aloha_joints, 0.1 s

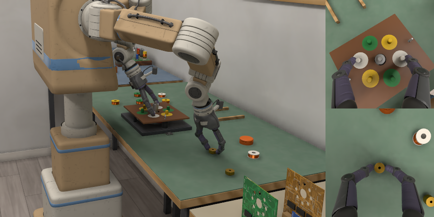R joints 88 65 -120 121 -41 -27 -156, 362 -336 19, 35 13 -93, 34 -94 0, 27, tips 0 -22 146, 0 21 147. L joints 97 -14 -121 123 -67 -43 -75, 300 8 64, 46 -27 -85, -51 -86 0, 118, tips 0 69 146, 0 -66 147. Torso joints 557. Base. Camera -310 -1436 543, 39 87 -30, 92 -40 3
[1.697, -0.241, -2.106, 2.146, -1.176, -0.743, -1.302, 0.93, 0.000, 0.069, 0.146, 0.000, -0.066, 0.147, 1.534, 1.129, -2.090, 2.106, -0.720, -0.478, -2.715, 0.21, 0.000, -0.022, 0.146, 0.000, 0.021, 0.147, 0.557, 0.000, 0.000, 0.000]

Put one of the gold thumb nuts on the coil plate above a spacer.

[1.706, -0.240, -2.101, 2.154, -1.183, -0.737, -1.294, 0.93, 0.000, 0.066, 0.147, 0.000, -0.063, 0.148, 1.523, 1.130, -2.092, 2.103, -0.705, -0.484, -2.726, 0.06, 0.000, -0.017, 0.146, 0.000, 0.015, 0.147, 0.557, 0.000, 0.000, 0.000]
